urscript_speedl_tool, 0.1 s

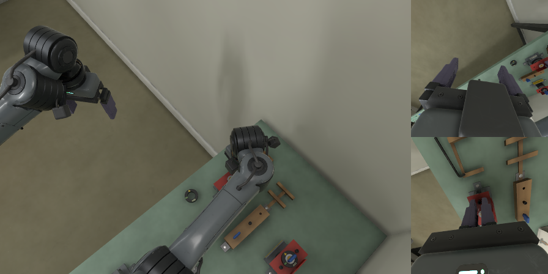R 96 818 286, 1 100 0, 56 0 -83, 14. L -282 616 377, 0 100 0, 99 0 -16, 94. Base. Camera 910, 0 90 44, 100 0 0

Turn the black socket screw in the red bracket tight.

speedl(in_tool([-0.005, -0.005, 0.003, 0.00, 0.00, -0.15]), a=5) # right
rq_move(255) # right
speedl(in_tool([0.000, 0.000, 0.000, 0.00, 0.00, 0.00]), a=5) # left
rq_move(0) # left
set_base([0.000, 0.000, 0.00])
